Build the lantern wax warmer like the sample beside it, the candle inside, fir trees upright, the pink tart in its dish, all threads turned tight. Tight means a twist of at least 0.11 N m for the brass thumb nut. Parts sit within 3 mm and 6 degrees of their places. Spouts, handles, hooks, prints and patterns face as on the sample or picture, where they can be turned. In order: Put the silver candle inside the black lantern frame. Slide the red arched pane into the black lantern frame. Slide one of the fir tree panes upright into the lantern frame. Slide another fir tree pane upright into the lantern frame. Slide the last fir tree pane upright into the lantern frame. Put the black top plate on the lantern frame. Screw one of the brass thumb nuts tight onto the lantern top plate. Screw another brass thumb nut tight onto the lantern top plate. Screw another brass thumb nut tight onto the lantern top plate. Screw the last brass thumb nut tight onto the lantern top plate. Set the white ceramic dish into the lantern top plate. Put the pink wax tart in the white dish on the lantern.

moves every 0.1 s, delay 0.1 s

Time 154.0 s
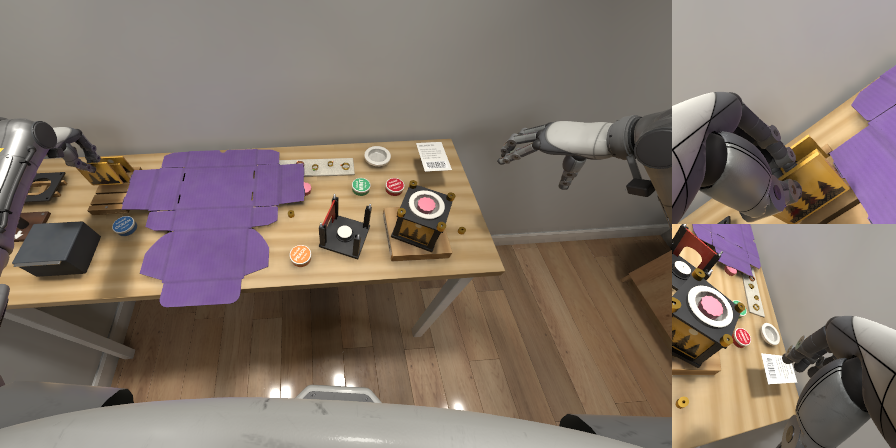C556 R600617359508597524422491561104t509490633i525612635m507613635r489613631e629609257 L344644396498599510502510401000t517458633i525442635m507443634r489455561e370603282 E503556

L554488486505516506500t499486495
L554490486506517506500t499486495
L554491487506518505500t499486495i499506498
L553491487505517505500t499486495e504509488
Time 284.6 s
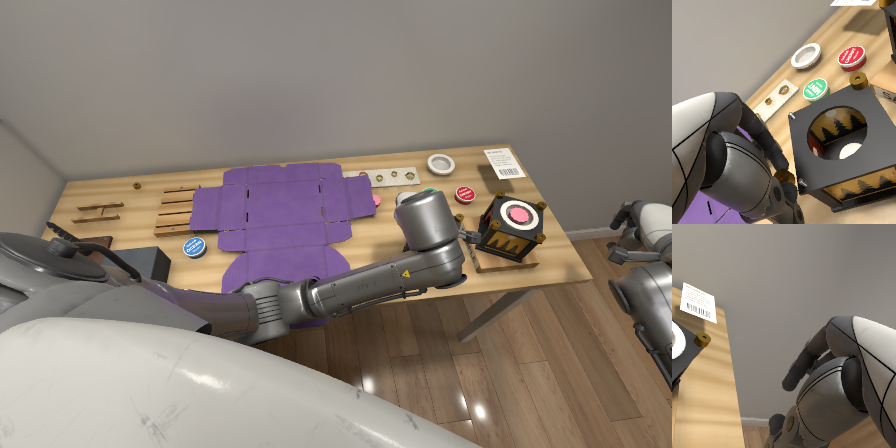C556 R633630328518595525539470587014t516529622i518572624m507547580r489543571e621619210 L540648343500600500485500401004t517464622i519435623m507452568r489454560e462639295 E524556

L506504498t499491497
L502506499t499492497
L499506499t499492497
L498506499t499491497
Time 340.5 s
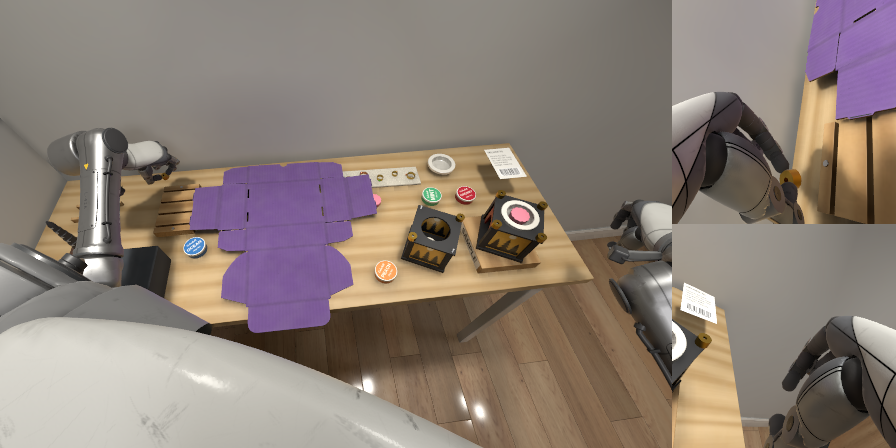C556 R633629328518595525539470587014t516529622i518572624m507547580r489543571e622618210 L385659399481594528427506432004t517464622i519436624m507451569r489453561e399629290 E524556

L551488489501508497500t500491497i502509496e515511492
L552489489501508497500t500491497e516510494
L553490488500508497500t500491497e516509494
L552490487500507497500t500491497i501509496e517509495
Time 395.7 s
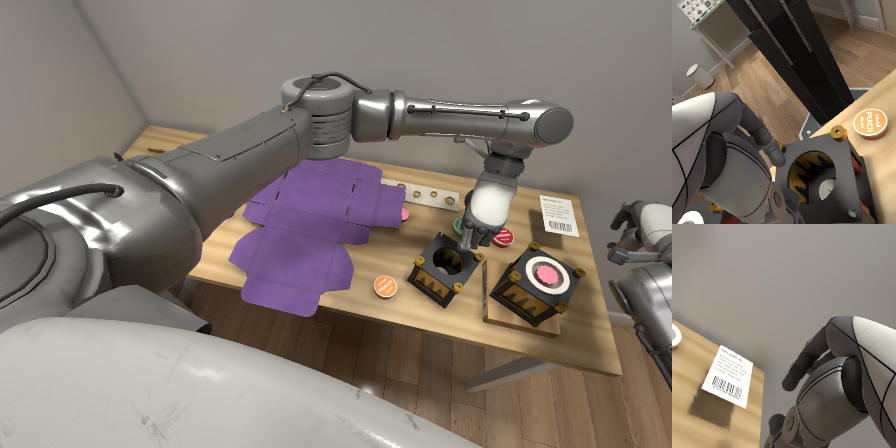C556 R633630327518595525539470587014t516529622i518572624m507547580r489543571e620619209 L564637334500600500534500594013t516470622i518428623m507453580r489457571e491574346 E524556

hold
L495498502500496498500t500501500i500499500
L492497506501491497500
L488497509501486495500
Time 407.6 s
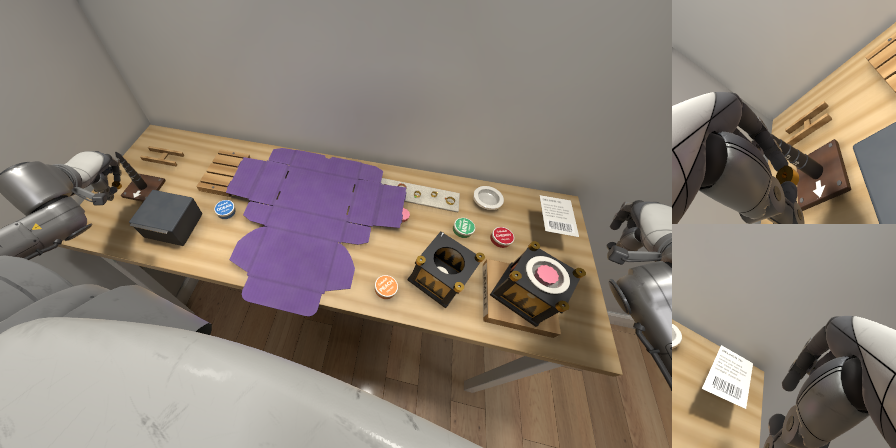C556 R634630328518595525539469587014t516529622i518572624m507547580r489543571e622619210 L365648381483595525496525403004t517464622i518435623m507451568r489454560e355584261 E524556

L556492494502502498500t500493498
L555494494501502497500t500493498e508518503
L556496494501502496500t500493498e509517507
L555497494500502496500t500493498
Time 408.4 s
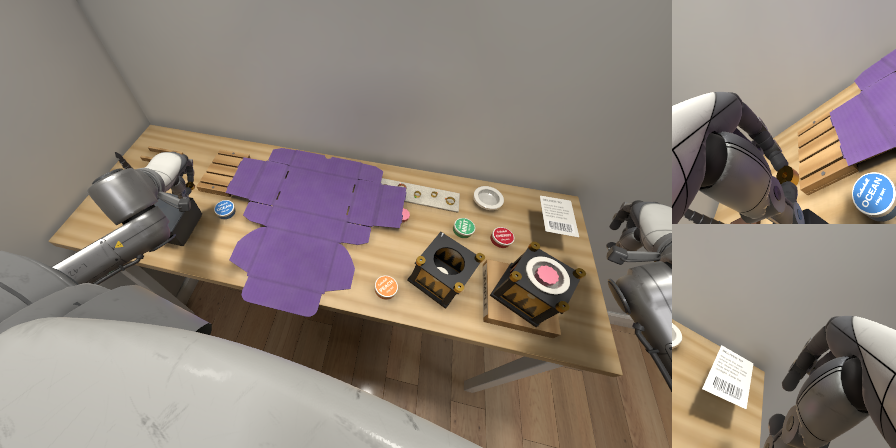C556 R634630328518595525539470587014t516529622i518572624m507547580r489543571e621619210 L417644375493596529493528404004t517463622i518435623m507451568r489454560e367606265 E524556

L555497494500502496500t500493497e519523520
L554498494500502496500t500493498
L554498494499502496500t500493498
L555497494499502496500t500493498
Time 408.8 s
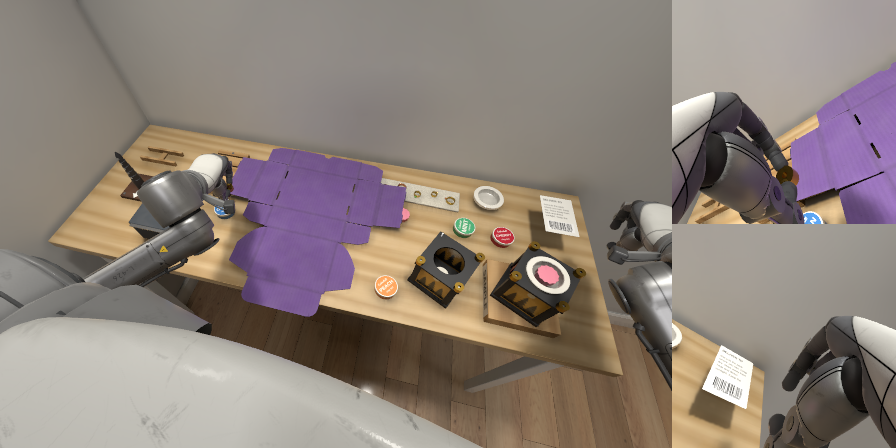C556 R633630328518595525539470587014t516529622i518572624m507547580r489543571e621619210 L438643373498596528492528404004t517464622i518435623m507451568r489454560e374614271 E524556

L554497495500502496500t500493498
L555498494500502496500t500493498e534523521
L555498494500502496500t500493498
L554498494499502496500t500492498
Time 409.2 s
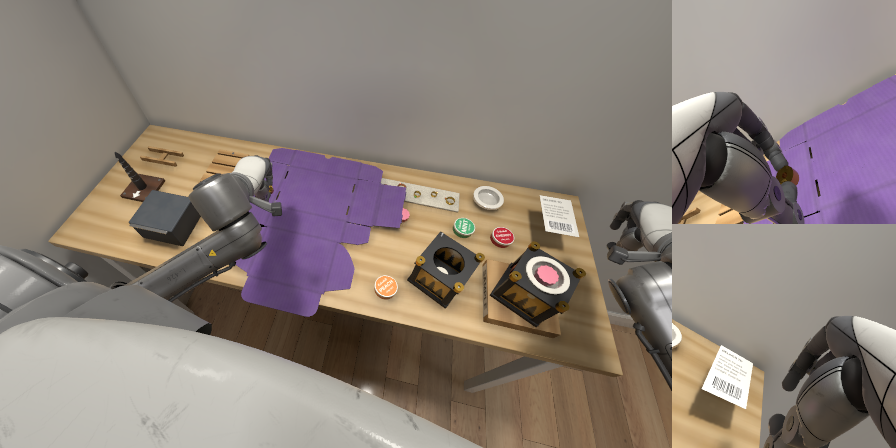C556 R633630328518595525539470587014t516529622i518572624m507547580r489543571e621619210 L463643370504596528491528405004t517464622i518435623m507451568r489454560e389626279 E524556

L553498494499502496500t500492498
L554497494500502496500t500492497e542517517
L554497495500502495500t500492497e543514517
L554498495500502495500t499493497e544513515
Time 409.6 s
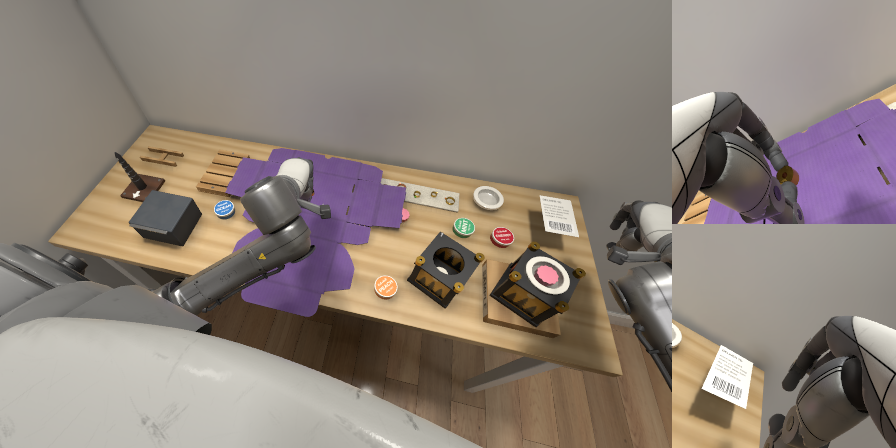C556 R633630328518595525539470587014t516529622i518572624m507547580r489543571e621619210 L487642368511596528490529405004t517463622i518435623m507451568r489454560e407635287 E524556

L554498494499502496500t499493498e545511513
L553498493499502497500t499493498e546508512
L553499492499502497500t499493498e545505511
L553500490498502498500t499492498e546503510
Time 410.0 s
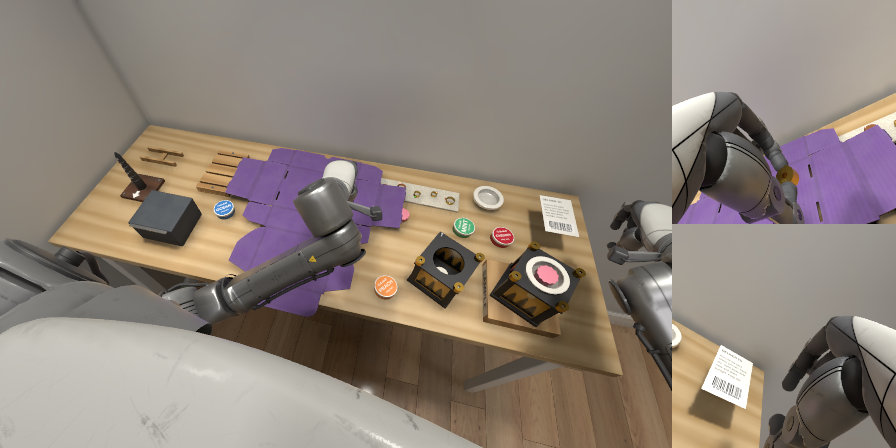C556 R633630328518595525539470587014t516529622i518572624m507547580r489543571e621619210 L514641364517595526489528404004t517464622i518435623m507451568r489454560e432640293 E524556

L553500489497502499500t499492498e544499513
L553501487496502500500t499492497e540494521
L551503483494503503500t499492497e536487531
L549506479491503505500t499492497e537483534
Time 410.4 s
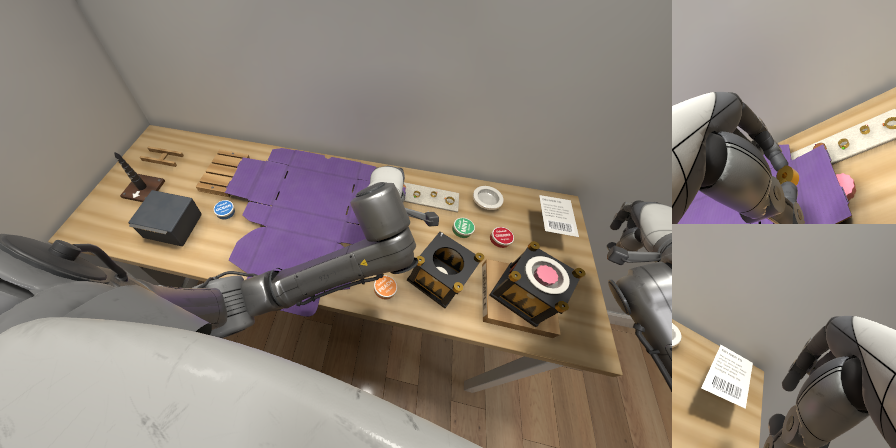C556 R633630328518595525539470587014t516529622i518572624m507547580r489543571e621619210 L535642359516597520487523404004t517463622i518435623m507451568r489454560e446639298 E524556

L545508476489503508500t499493498e544485521
L540508474488504510500t499493498e548489507
L531506478490504508500t499493498
L520504485493502505500t499493497
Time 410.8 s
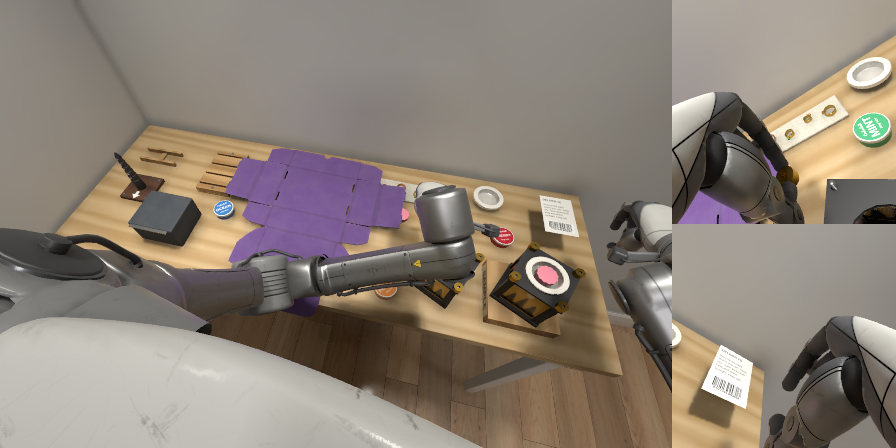C556 R633630327518595525539470587014t516529622i518572624m507547580r489543571e620619209 L554646348504600505480505402004t517464622i518435623m507451568r489454560e464633306 E524556

L508502492496501503500t499492497
Lt499493498
L498499500t499493498
Lt499493498
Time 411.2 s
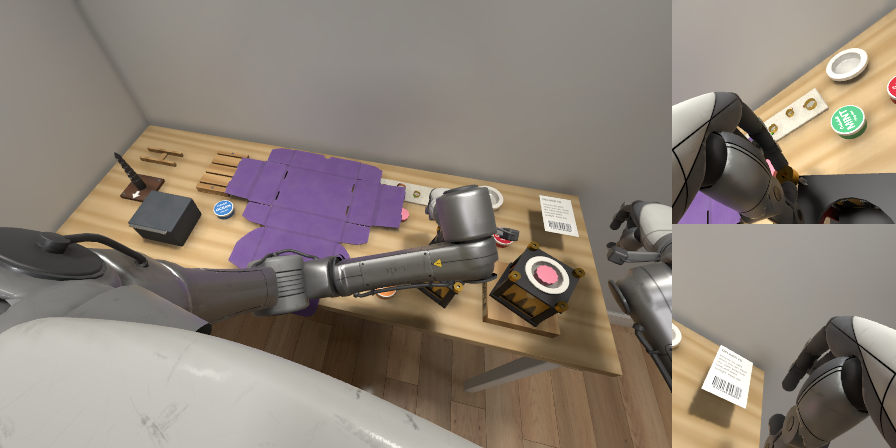C556 R633630328518595525539470587014t516529622i518572624m507547580r489543571e620619210 L557648345500600500479500402004t517464622i518435623m507451568r489454560e472632306 E524556

Lt499492498
Lt499492498
L498499500t499492497
Lt499492497
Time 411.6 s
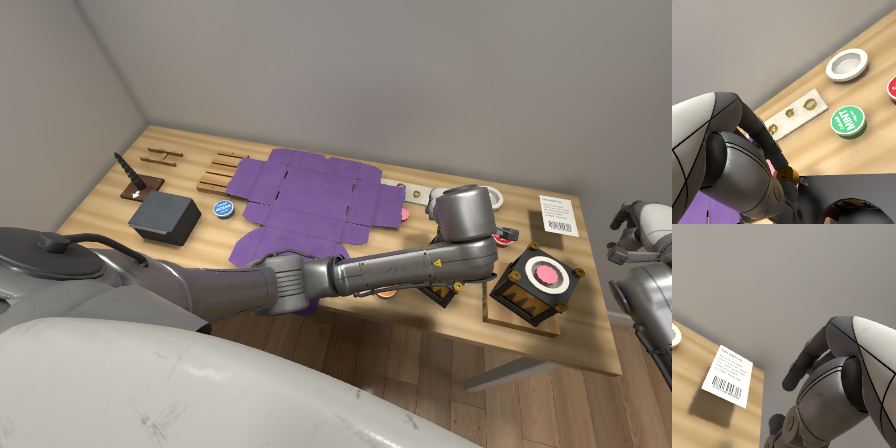C556 R633630328518595525539470587014t516529622i518572624m507547580r489543571e620619210 L557648345500600500479500402004t517464622i518435623m507451568r489454560e472632306 E524556

L498500500t499492497
Lt499493498
Lt499493498
Lt499493498
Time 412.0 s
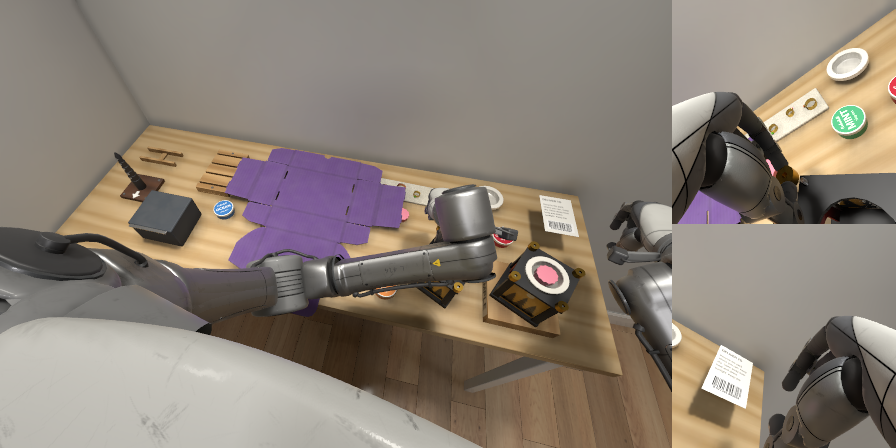C556 R633630328518595525539470587014t516529622i518572624m507547580r489543571e620619209 L557648345500600500479500402004t517463622i518435623m507451568r489454560e471632306 E524556

L501501499501500499500t499493497
L503504497t499493497
L503505497501500499500t499493498
L501505499501500499500t499493498
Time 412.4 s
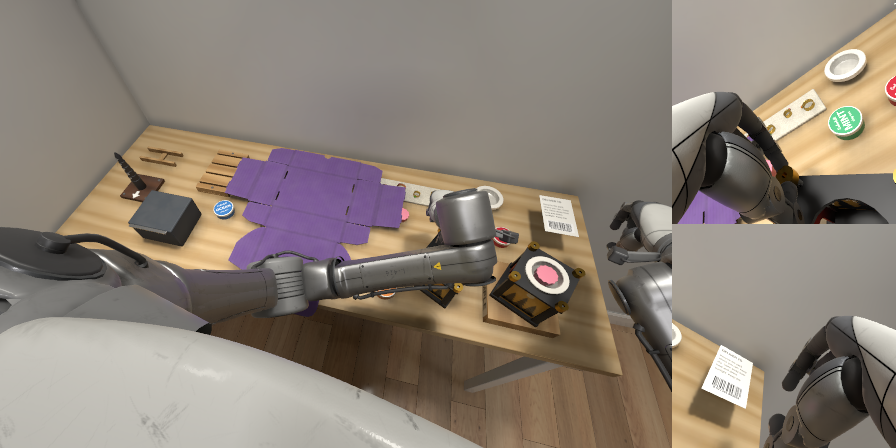C556 R633630328518595525539470587014t516529622i518572624m507547580r489543571e620619209 L558649345501600501479501402004t517464621i518435623m507451568r489454560e472632305 E524556

L499506500t499493498
L498506499t499492498
L498503499t499492498
Lt499492498
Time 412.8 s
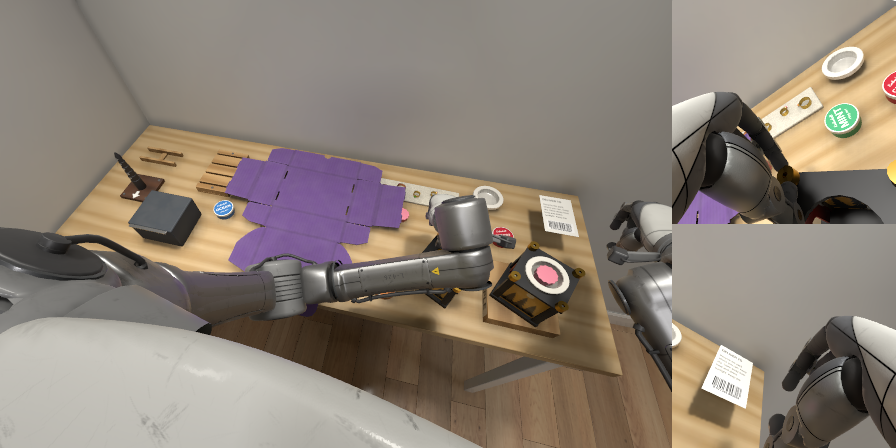C556 R633630328518595525539470587014t516529622i518572624m507547580r489543571e620619209 L559652344501600501479502402004t517463622i518435623m507451568r489454560e471633304 E524556

Lt499493498
Lt499493497
Lt499492497i502508496
L500499500500504500500t499490496i502510495
L501499500499511501500t499490496
L501499500499525501500t499489497i502511496e478490530
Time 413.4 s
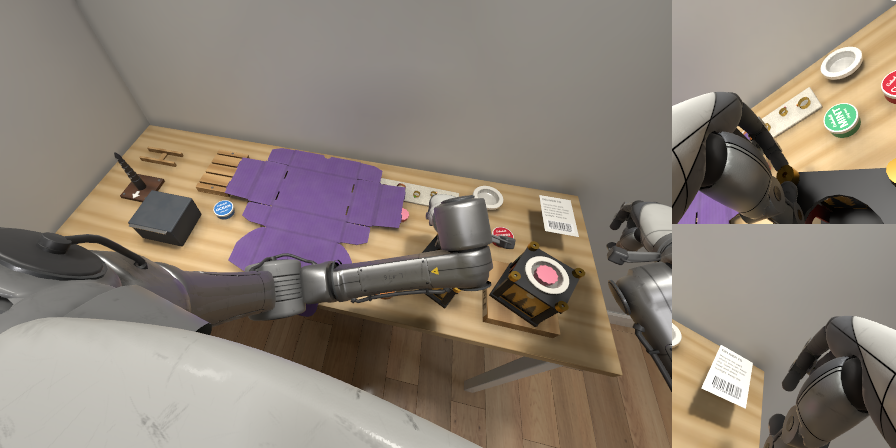C556 R633630328518595525539470587014t516529622i518572624m507547580r489543571e620619210 L559652345501600501476501403004t517464622i519435623m507451568r489454560e470633305 E524556

L501499500500539500500t499489497e460478552
L500499500500547500500t499489497
L500499499499550500500t499489496e463471544
L500499498499550500500t499489496
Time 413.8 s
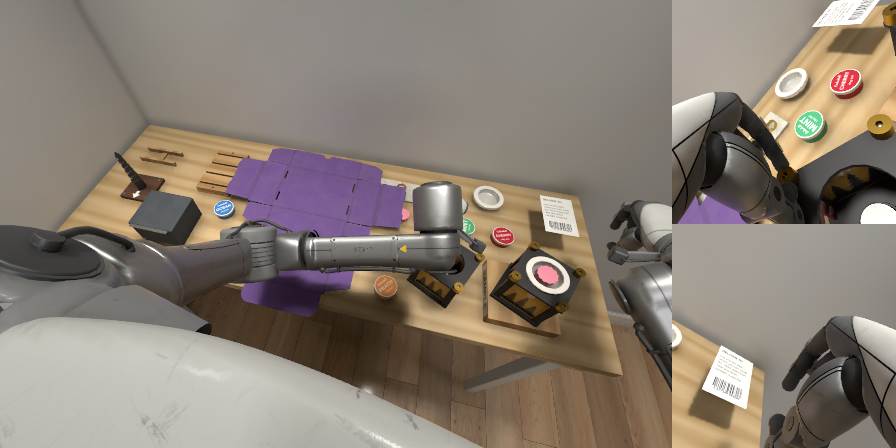C556 R633630327518595525539470587014t516529622i518572624m507547580r489543571e621619209 L560652345499600501424500435004t517464622i519435623m507451568r489454560e453622326 E524556

L500499498498549499500t499489496
L499499498498549499500t499489496
L499499498499549499500t499489496
L499499498499549500500t499489497e513453532
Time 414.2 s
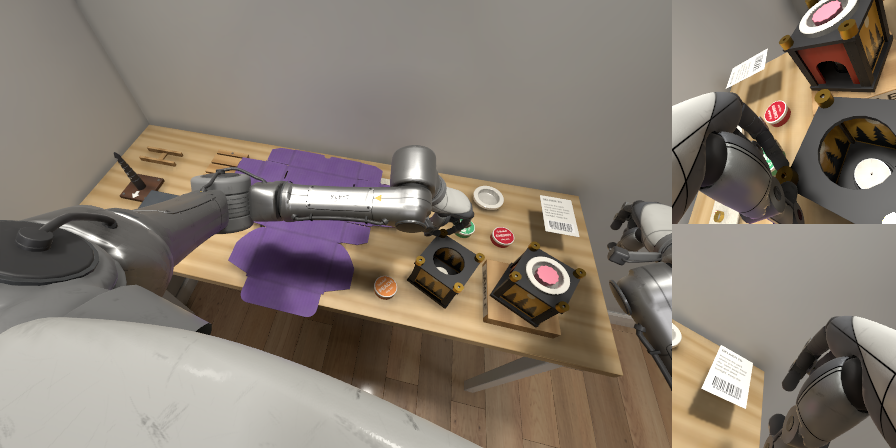C556 R633630327518595525539470587014t516529622i518572624m507547580r489543571e621618209 L560652345499600501400500494004t517463622i519435623m507451568r489454560e447609339 E524556

L499499498499549500500t499489497
L499499498499549500500t499489497
L498499498499550501500t499489496i501511495e544479506
L498499498499549501500t499489496e551481501
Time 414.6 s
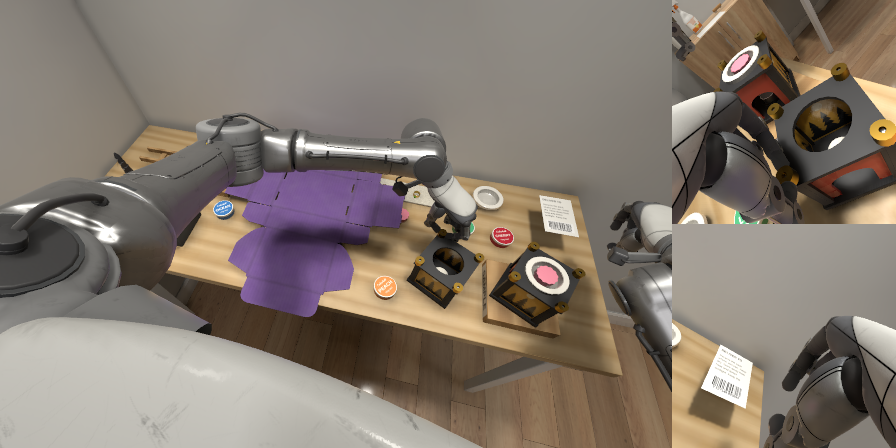C556 R633630327518595525539470587014t516529622i518572624m507547580r489543571e620619209 L560652345500600501423499564004t517463622i519435624m507451568r489454560e456591350 E524556

L498499498499549500500t499490496
L498499498500549500500t499490496
L497499498501549501500t499490496
L497499498501543501500t499489497e549486485
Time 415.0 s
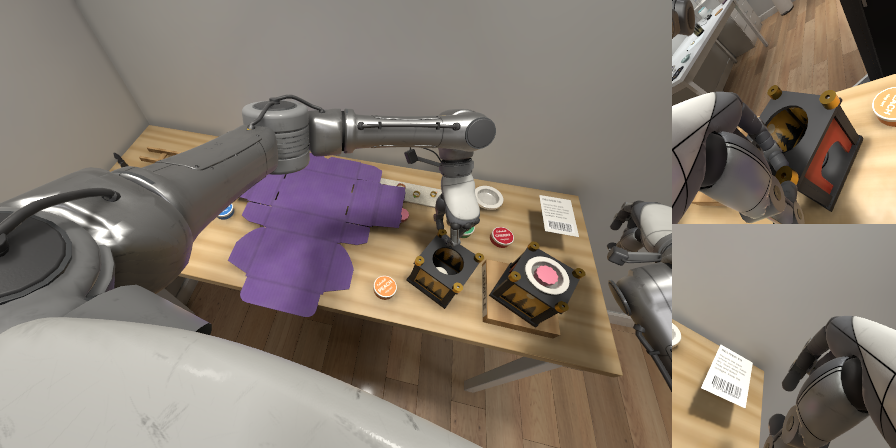C556 R633630327518595525539470587014t516529622i518572624m507547580r489543571e620619209 L560652344501600500487500599004t517463622i518435623m507451568r489454560e477584348 E524556

L497499499500534501500t499489496
L497499499501520501500t499489496
L497499500501507500500t499488496
L497499500t499488496
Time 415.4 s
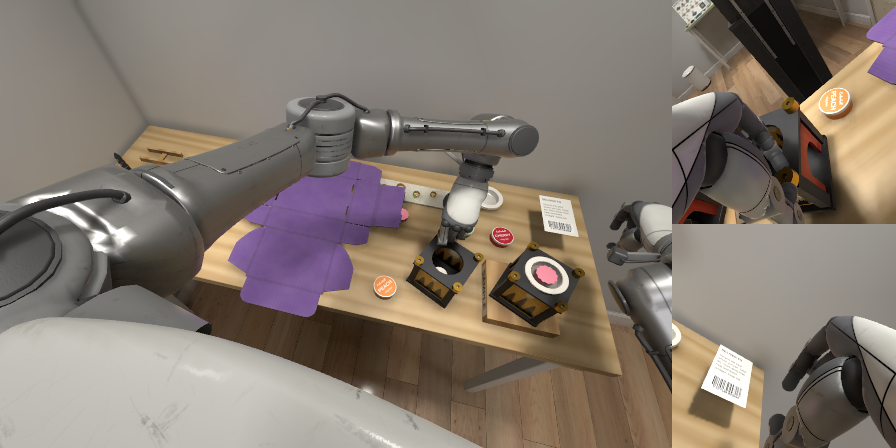C556 R632630327518595525539470587014t516529622i518572624m507547580r489543571e620619209 L559652344500600499537501593004t517464622i519436623m507451568r489454560e492580344 E524556

L497499500501500500500t499488496
Lt499488496
L498499499500500500500t499488496
Lt499488496
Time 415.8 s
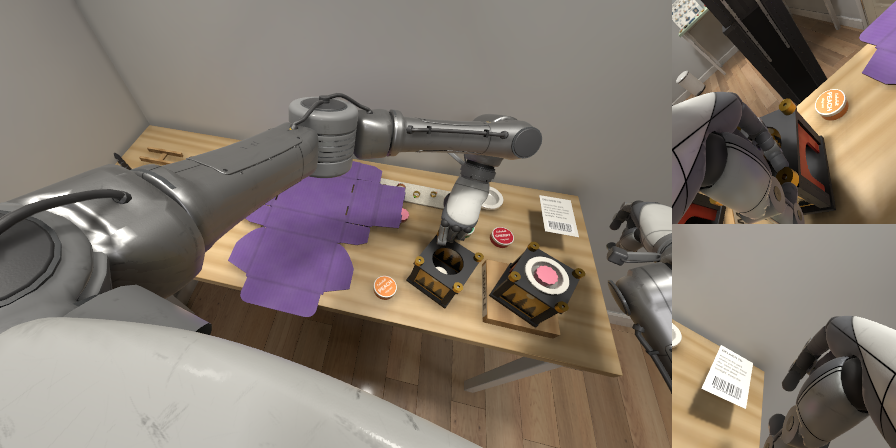C556 R633630327518595525539470587014t516529622i518572624m507547580r489543571e620619209 L560652344500600499539501592004t517464622i519436623m507451568r489454560e493580343 E524556

Lt499488496
Lt499488496
Lt499488496
Lt500494498i501505498
L498499500501498500500t500499500i500501500
L498499500502494500500t500501500i500499500
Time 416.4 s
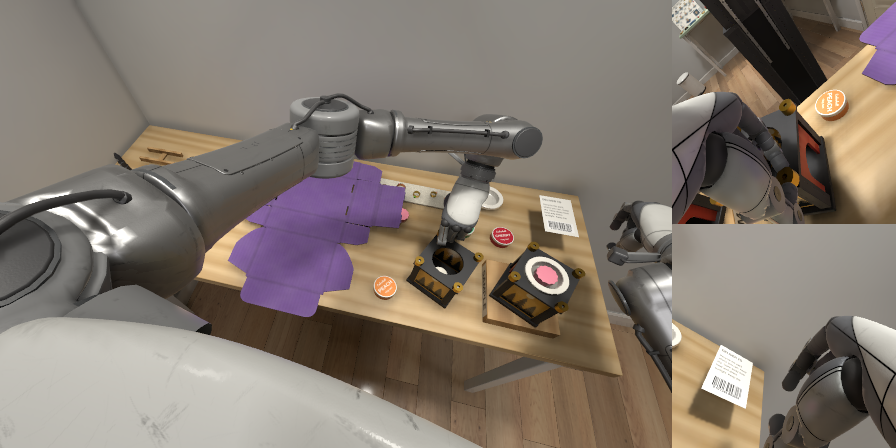C556 R633630327518595525539470587014t516529622i518572624m507547580r489543571e620619209 L560652344500600499539501592005t517465622i519436623m507451568r489454560e493580343 E524556

L498497500501489499500
L498497500501478499500t500501499i500499499
L498496501501463499500
L498497501500453499500t499504500i499496500e453510515
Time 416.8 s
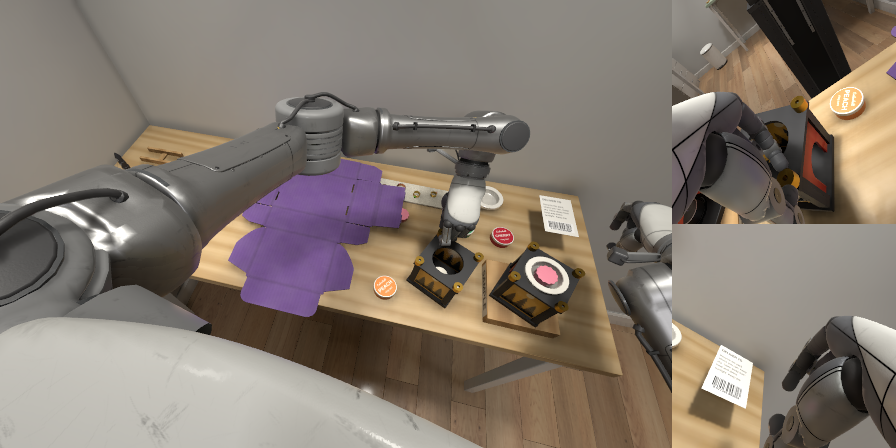C556 R633630327518595525539470587014t516529622i518572624m507547580r489543571e620619209 L560651344499600501514499599008t517466622i518434623m507451568r489454560e488581345 E524556

L498497501499449499500i499496500
L499498500500449499500t500502500
L499499500500450498500m500501504r500501504
L498498500500450498500m500501506r500503506
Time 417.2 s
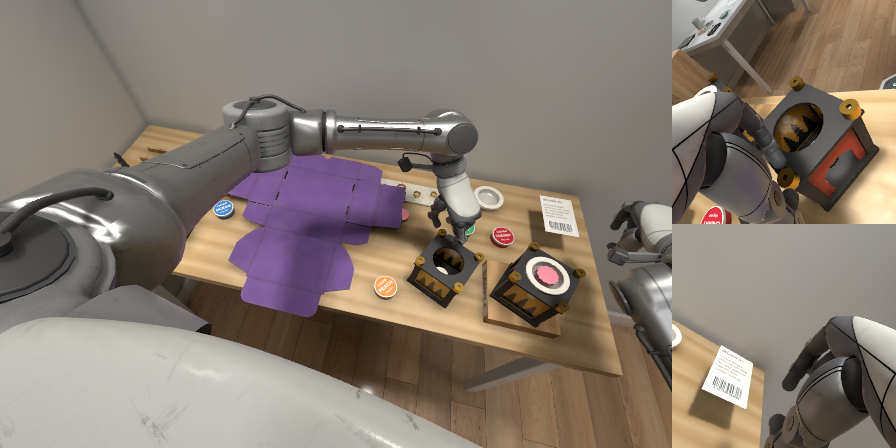C556 R633630327518595525539470587014t516529622i518572624m507547580r489543571e621619209 L560651345498600501443498582013t516469622i518430623m507451568r489454560e467585351 E524556

L498498500500450498500m500500506r500503507
L499498498500450498500m500500506r500501506
L499498498500450498500m500501506r500500505e477541477
L499498498501450498500
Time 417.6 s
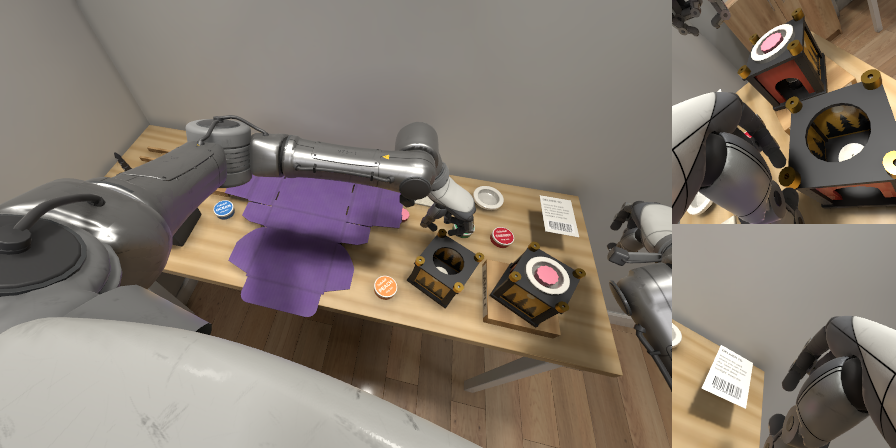C556 R633630327518595525539470587014t516529622i518572624m507547580r489543571e621619209 L559651345498600500402498521012t517469622i518429623m507452576r489456568e450593349 E524556

L499499498501449498500m500500502r500500502
L500498498501450498500m500500502
L499499499502450499500
L499500499502454499500
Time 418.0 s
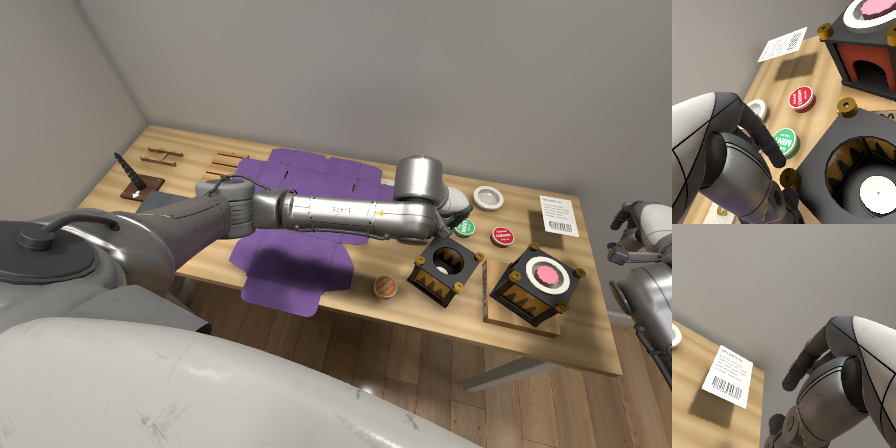C556 R633630327518595525539470587014t516529622i518572624m507547580r489543571e621619209 L559650345499600499415499448012t517469622i518429623m507453580r489456571e449613335 E524556

L499501498502463499500
L499502498501476500500
hold
L499499500501497500500
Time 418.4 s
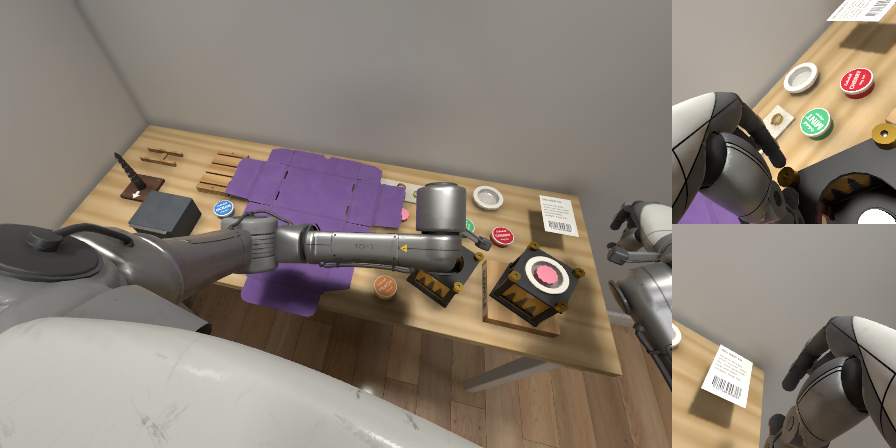C556 R633630328518595525539470587014t516529622i518572624m507547580r489543571e620619209 L559652345500600499447500415011t517469622i518429623m507453580r489456571e459624323 E524556

hold
hold
Le503504494
L500498499e508515477
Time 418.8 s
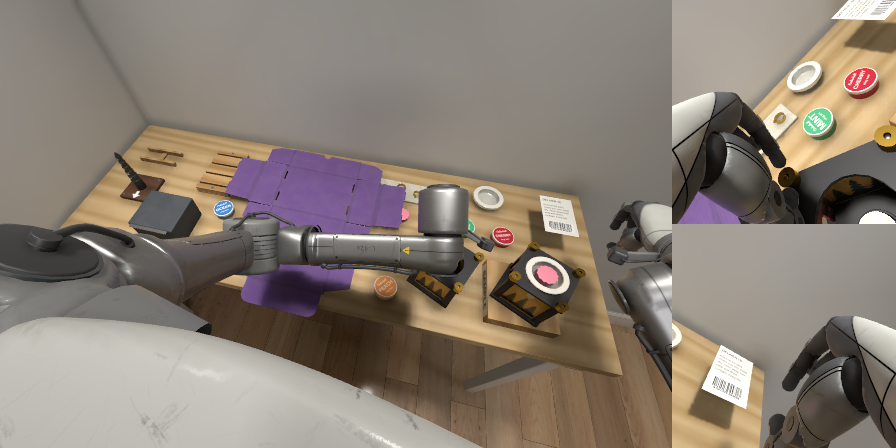C556 R633630327518595525539470587014t516529622i518572624m507547580r489543571e621619209 L559651345500600500448500414011t517469622i518429623m507453580r489456571e460625321 E524556

Le514522463
Le517522457
Le519519456
L498500499e518514461
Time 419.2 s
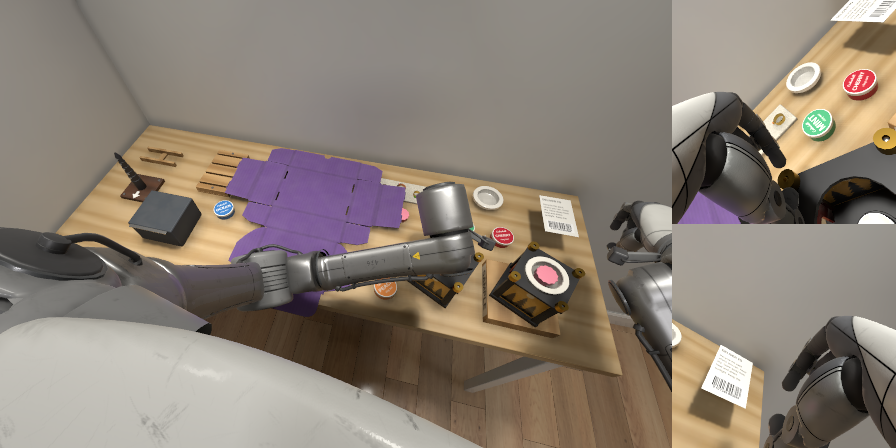C556 R633630327518595525539470587014t516529622i518572624m507547580r489543571e620619209 L559651345500600500448500415011t517469622i518429623m507453580r489456571e464632309 E524556

Le511507478
L498500500
hold
hold
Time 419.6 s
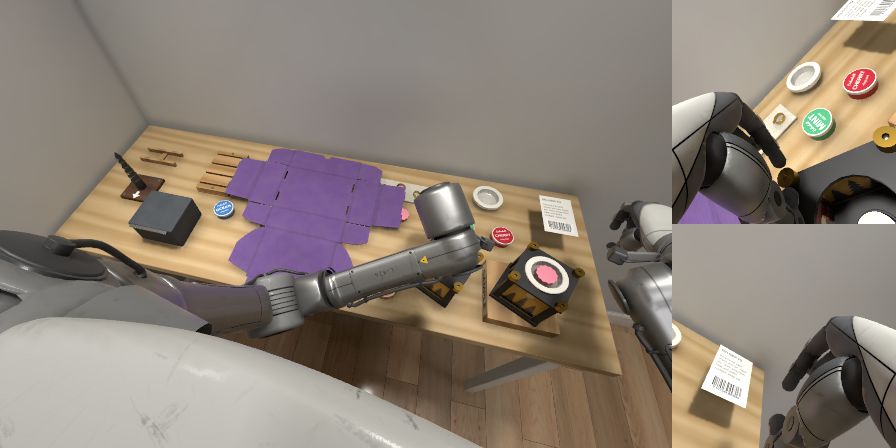C556 R633630328518595525539470587014t516529622i518572624m507547580r489543571e620619210 L559651345500600500448500414011t517469622i518429623m507453580r489456571e469636298 E524556

hold
L500499498t500498500i500503500
L500499498500501500500t501496500i501504500e498497508
Li501504500e495496512
